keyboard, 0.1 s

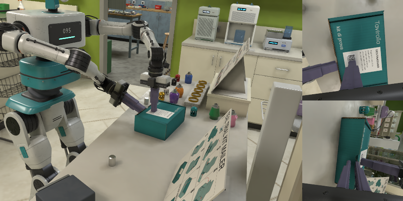R -4 548 1199, 82 37 -43, 33 -93 -17, 13. L 53 526 1170, 4 100 -3, 89 -5 -46, 0. Base. Camera 1415, 3 38 92, 100 -8 0

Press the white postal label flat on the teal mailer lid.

-
